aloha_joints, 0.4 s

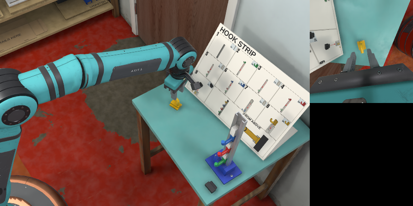R joints 23 21 91 0 68 -110, 781 -308 91, 0 0 -100, -100 6 0, 34. Camera 84 -691 1243, 45 31 -84, 57 -82 0
[0.402, 0.365, 1.589, -0.003, 1.185, -1.912, 0.31]

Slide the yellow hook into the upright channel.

[0.402, 0.388, 1.630, -0.002, 1.121, -1.904, 0.31]
